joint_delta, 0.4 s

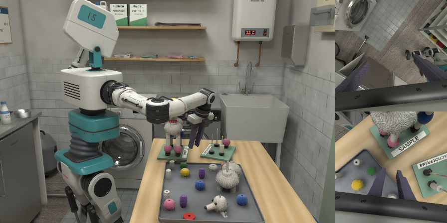R joints 101 102 -99 109 -76 89 -79, 314 -462 106, 2 27 -96, 100 -7 1, 31. L joints 153 -6 113 74 27 100 120, 350 476 437, 0 0 -100, 0 -100 0, 128. Torso joints 389. Base. Camera -689 -1346 621, 66 71 -25, 73 -68 1

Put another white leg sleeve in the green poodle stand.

R518620462609499572253500 L499498501506501495499500 T503 B500500500
